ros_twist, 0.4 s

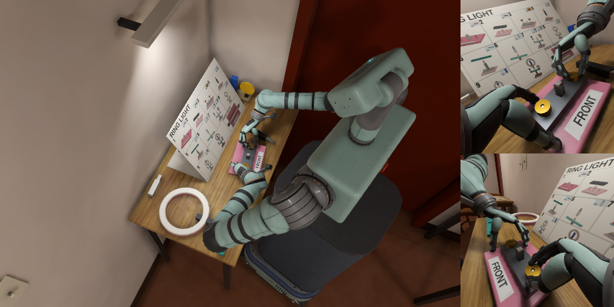R 377 -58 45, -53 36 -77, 56 83 0, 17, tips 10 23 104, 21 49 105, 5 57 103. L 328 45 26, 6 -42 -91, -100 -8 -3, 75, tips 15 4 105, 20 -83 106, 8 -84 104. Base. Camera -49 609 1364, 31 -38 -87, -77 -64 1

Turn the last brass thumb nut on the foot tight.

right_twist: {linear: {x: -0.007, y: -0.002, z: 0.001}, angular: {x: 0.00, y: 0.00, z: -1.70}}
right_gripper: {position: 0.002}
right_thumb: {thumb_x: 0.003, thumb_y: 0.008, thumb_z: -0.005}
right_index: {index_x: -0.003, index_y: -0.006, index_z: -0.002}
right_middle: {middle_x: -0.001, middle_y: -0.007, middle_z: -0.003}
left_twist: {linear: {x: -0.002, y: -0.001, z: 0.001}, angular: {x: 0.00, y: 0.00, z: 0.00}}
left_gripper: {position: 0.074}
left_thumb: {thumb_x: 0.000, thumb_y: 0.000, thumb_z: 0.000}
left_index: {index_x: 0.000, index_y: 0.000, index_z: 0.000}
left_middle: {middle_x: 0.000, middle_y: 0.000, middle_z: 0.000}
cmd_vel: {linear: {x: 0.000, y: 0.000}, angular: {z: 0.000}}
